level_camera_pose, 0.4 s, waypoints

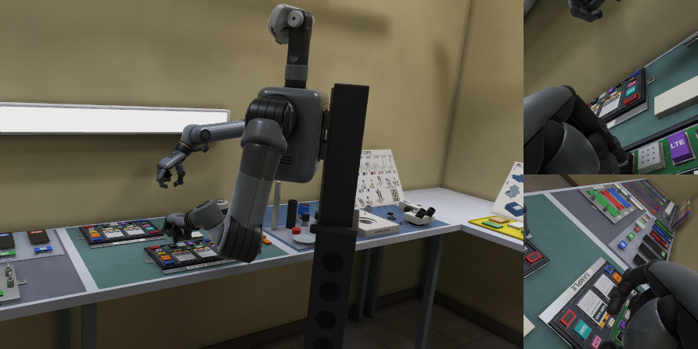R -308 417 1595, 0 100 0, -76 0 -65, 16, tips 17 24 107, 26 69 109, 6 44 74, -13 40 67. L -249 544 1396, -30 92 25, 71 39 -59, 0, tips 23 -44 80, 23 -47 124, 6 -44 75, -13 -40 67. Base. Camera 588, 2 21 98, 100 -8 0
R423604649500600500424500435016t500500500i500500500m500500500r500500500 L438636599470592525571539441000t500500500i500500500m500500500r500500500 B500500500

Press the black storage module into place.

Rt499499499i501500500 L436642597470592525571539442000t500500501i500501500m500500501
